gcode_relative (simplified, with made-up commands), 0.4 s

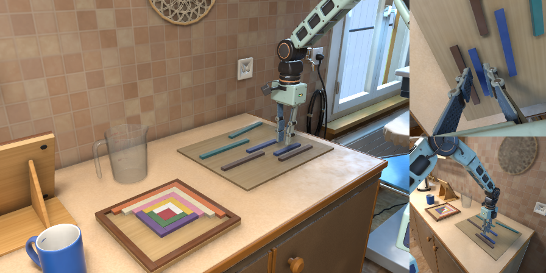R 511 -192 64, 0 1 -100, 97 -26 0, 25. Base. Camera 38 783 513, 59 -71 -39, -77 -64 -1

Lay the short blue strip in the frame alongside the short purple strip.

G91 G1 X-1.7 Y-18.6 Z-8.0 A0.2 B-0.2 C2.7 S25.3
